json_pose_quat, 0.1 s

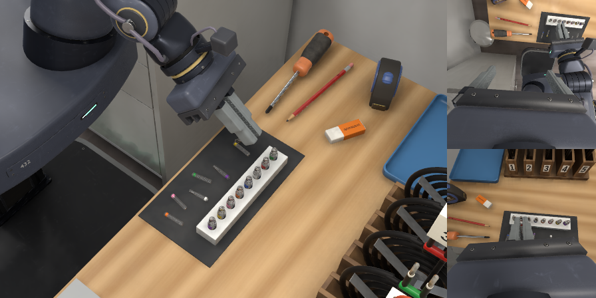R 464 113 84, 69 12 -72, 17 -98 0, 5. L 362 262 308, 0 0 -100, 0 -100 0, 110. Camera 737 -320 748, -35 47 -81, 79 61 2
{"right": {"position": [0.464, 0.113, 0.084], "rotation": [0.033, -0.923, -0.081, -0.374], "gripper": 0.005}, "left": {"position": [0.362, 0.262, 0.308], "rotation": [0.001, 1.000, 0.000, -0.001], "gripper": 0.110}}

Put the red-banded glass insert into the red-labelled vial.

{"right": {"position": [0.469, 0.114, 0.088], "rotation": [0.038, -0.890, -0.078, -0.448]}, "left": {"rotation": [0.000, 1.000, 0.000, 0.000]}}
